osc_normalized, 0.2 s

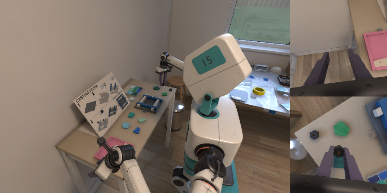R 402 -628 87, 0 -1 -100, 72 69 0, 24. L 514 315 158, 64 -9 -77, -14 -99 0, 50. Base. Camera 178 659 844, 24 -79 -57, -96 -29 0

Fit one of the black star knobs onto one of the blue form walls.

[0.112, 0.255, 0.013, 0.001, 0.005, -0.048, 1.00, 0.000, 0.000, 0.000, 0.000, 0.000, 0.000, 0.23, 0.000, 0.000, 0.000]
